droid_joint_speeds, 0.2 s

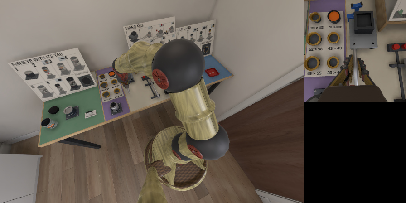R joints -22 0 35 94 -11 33 27, 597 193 64, 33 2 -94, 5 -100 0, 14. Torso joints 40. Base. Camera 36 171 713, 46 -16 -87, -33 -94 0

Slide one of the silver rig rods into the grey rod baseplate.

[0.00, 0.00, 0.00, 0.00, 0.00, 0.01, 0.01, 0.79, 0.000, 0.000, 0.000, 0.00]
